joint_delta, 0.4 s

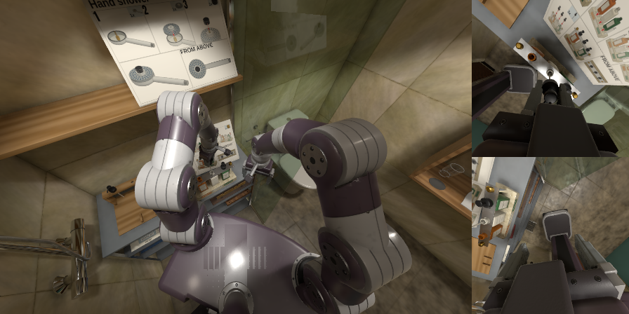R joints -41 21 18 104 0 37 41, 345 55 354, 0 0 -100, 0 -100 0, 94. L joints 15 11 47 95 -19 26 86, 389 313 286, 1 15 -99, 99 -10 -1, 32. Torso joints 917. Base. Camera 9 26 963, 54 20 -81, 35 -94 0

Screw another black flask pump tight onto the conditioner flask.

R500499500501500499500500 L500591597406390409622490 B500500500
